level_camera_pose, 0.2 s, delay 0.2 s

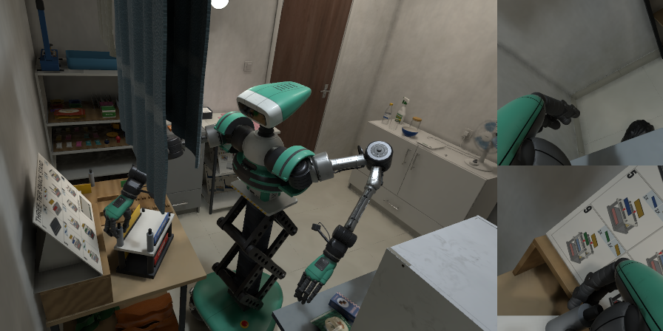R -367 820 904, -1 100 -2, -58 -2 -82, 18, tips 15 30 124, 24 63 125, 7 63 125, -10 43 56, -22 42 51. L 325 863 770, 3 100 3, 77 -5 64, 96, tips 15 12 123, 21 -106 124, 4 -106 125, -13 -107 122, -28 -104 102. Base. Camera 1014, 6 47 88, 99 -13 0
R408705476499600498442498418018t500500500i500500500m500500500r500500500l500500500 L581716442503600503577495564096t500500500i500500500m500500500r500500500l500500500 B500500500

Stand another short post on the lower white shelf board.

R408705476499600498442498418026t500496500i500503500m500504500r500499500l501499501
